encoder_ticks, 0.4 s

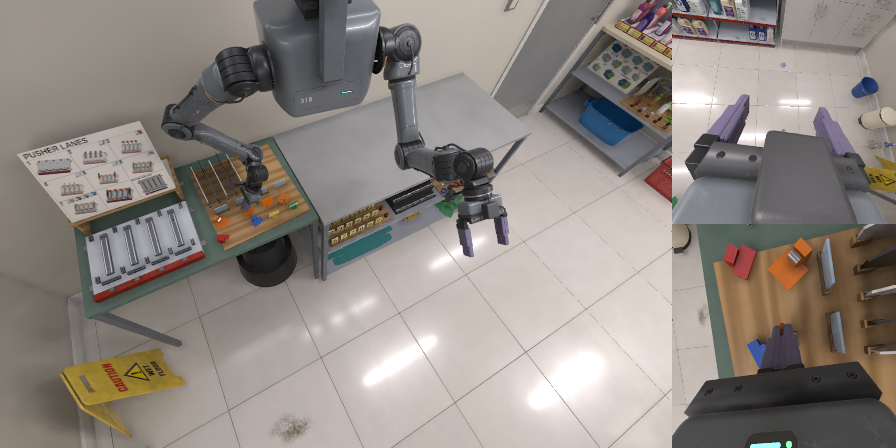R joints -34 47 -61 105 63 -63 -83, 33 -370 923, 10 -47 -88, -98 -19 0, 3. L joints 33 2 -9 105 20 -87 -11, 674 219 1407, 78 0 -62, 0 -100 0, 94. Torso joints 716. Base. Camera 846 -276 2075, -46 20 -87, 34 94 4
1666,2585,1352,3245,2770,1333,1102,3,2425,2068,1942,3245,2278,1063,1925,94,716,0,0,2048

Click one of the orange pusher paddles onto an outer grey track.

1629,2685,1340,3373,2863,1312,1052,0,2425,2068,1942,3245,2278,1063,1925,94,717,0,0,2048
